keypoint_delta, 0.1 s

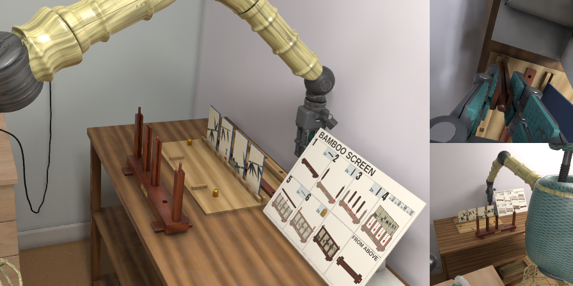R 346 690 1440, 0 100 0, -92 0 -40, 19. Base. Camera 849, 4 43 90, 99 -10 0

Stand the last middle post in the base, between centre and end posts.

R500490500483500493517500508 B500500500
